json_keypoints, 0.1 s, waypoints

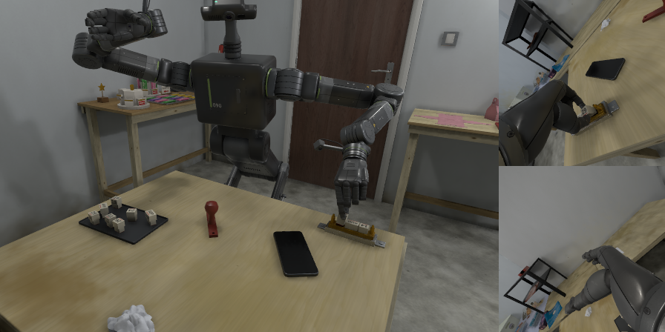R 512 -99 486, 72 68 -13, 69 -72 3, 96, tips 15 -12 123, 21 106 124, 4 106 125, -13 107 122, -28 104 102. L 431 475 55, 25 14 -96, -96 12 -23, 6, tips 15 -31 124, 16 -60 126, 7 -45 63, -10 -43 56, -22 -42 51. Camera 1159 486 439, -87 -32 -36, -36 93 3
{"right": {"points": [425.3, -181.2, 501.5, 471.4, -57.2, 484.7, 551.7, -140.9, 488.0], "thumb": [14.9, -12.0, 123.1], "index": [21.1, 105.6, 124.2], "middle": [3.9, 106.3, 125.3], "ring": [-12.6, 106.7, 121.6], "little": [-28.2, 104.3, 102.2]}, "left": {"points": [401.5, 458.3, 169.7, 418.7, 477.1, 51.7, 444.2, 473.9, 57.8], "thumb": [14.9, -31.1, 123.9], "index": [15.5, -59.9, 125.5], "middle": [6.7, -45.1, 62.6], "ring": [-10.2, -42.8, 56.1], "little": [-21.8, -41.6, 50.9]}}

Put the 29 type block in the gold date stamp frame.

{"right": {"points": [425.8, -181.2, 501.1, 471.9, -57.2, 484.5, 552.2, -140.9, 487.8]}, "left": {"points": [397.6, 442.1, 165.5, 420.3, 475.0, 51.9, 439.5, 471.9, 56.6], "thumb": [16.2, -43.7, 120.7], "index": [17.5, -48.1, 121.6], "middle": [6.7, -45.1, 62.5], "ring": [-9.6, -41.5, 56.4], "little": [-21.4, -41.6, 50.8]}}
